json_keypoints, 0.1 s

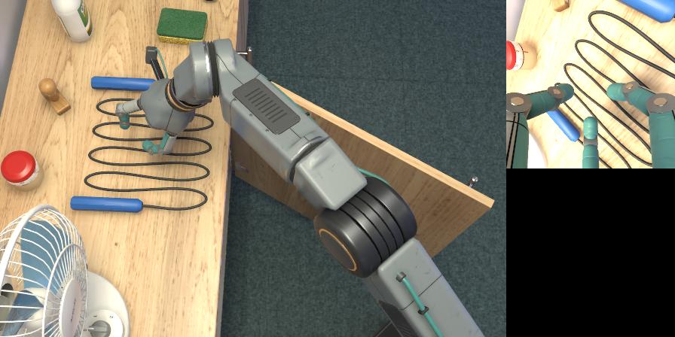R 820 74 813, 39 40 -83, -59 -59 -56, 43, tips 0 -30 146, 26 15 147, -26 15 147. Camera 341 237 1779, 28 -25 -93, -67 -74 0
{"arm": {"points": [773.3, 26.6, 912.5, 838.5, 92.8, 830.3, 801.5, 55.7, 795.3], "thumb": [0.0, -29.6, 146.4], "index": [25.5, 14.6, 146.5], "middle": [-25.6, 14.8, 146.5]}}

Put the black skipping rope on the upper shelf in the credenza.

{"arm": {"points": [784.9, 35.3, 869.9, 850.4, 101.3, 787.8, 813.7, 64.5, 752.8], "thumb": [0.0, -30.2, 146.2], "index": [25.3, 15.2, 146.7], "middle": [-25.3, 14.5, 146.7]}}
